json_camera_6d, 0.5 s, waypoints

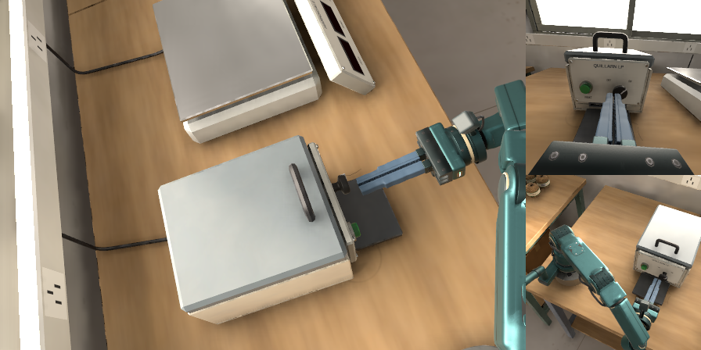R 160 14 705, -90 40 19, -26 -83 48, 3. Camera 757, -22 -40 -89
{"arm": {"position": [0.160, 0.014, 0.705], "rotation": [-0.354, -0.384, -0.853, -0.263, -0.834, 0.485], "gripper": 0.003}}

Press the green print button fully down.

{"arm": {"position": [0.161, 0.076, 0.683], "rotation": [-0.353, -0.383, -0.854, -0.264, -0.834, 0.484], "gripper": 0.000}}
